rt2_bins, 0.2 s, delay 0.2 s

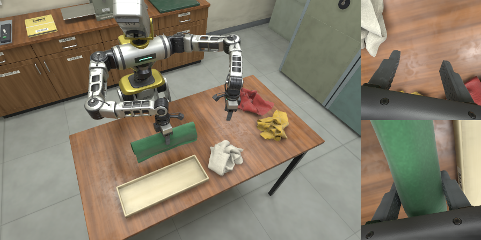R 484 -52 926, 9 0 -100, 100 0 9, 54. L 498 298 961, 0 0 -100, -91 42 0, 60. Base. Camera 1115 -266 1845, -59 28 -76, 42 91 1

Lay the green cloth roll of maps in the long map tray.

0 139 107 125 129 125 129 143 128 128 128 128 128 128 117 128 128 128
